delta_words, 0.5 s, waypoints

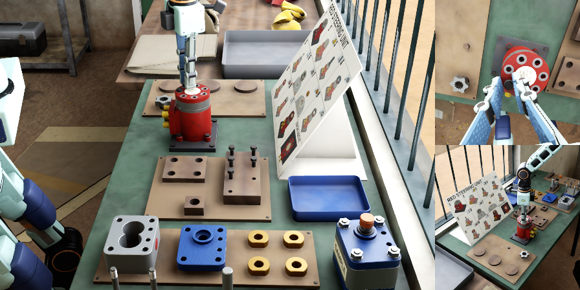R -83 558 1185, 0 100 0, 42 1 -91, 19. Base. Camera 1527, -1 53 85, 100 2 0

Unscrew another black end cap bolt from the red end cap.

R left 1 ccw 8 close 11 B500500500
